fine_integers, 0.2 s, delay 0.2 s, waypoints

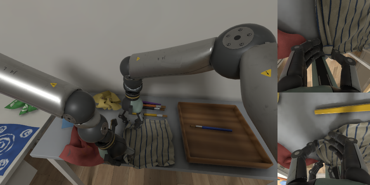R 523 77 27, -15 4 -99, -1 -100 -4, 26, tips 0 -22 145, 23 20 147, 0 21 146, -23 21 146. L 364 87 24, 11 -25 -96, 0 -97 26, 22, tips 0 21 145, 23 -18 147, 0 -19 147, -23 -18 147. Base. Camera 139 9 552, 75 7 -65, 9 -100 0
52335,7701,2701,-30883,159,2391,2602,0,-2248,14499,2303,2037,14672,0,2124,14644,-2303,2067,14644,36423,8731,2395,28793,236,1641,2236,0,2089,14493,2303,-1827,14660,0,-1917,14661,-2303,-1818,14698,0,0,0

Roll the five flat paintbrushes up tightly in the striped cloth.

52356,7677,2754,-30876,157,2401,2611,0,-2276,14489,2303,2078,14669,0,2105,14660,-2303,2114,14641,36423,8689,2499,28867,205,1613,2259,0,2191,14555,2303,-1893,14659,0,-1893,14646,-2303,-1853,14695,17,-1,0
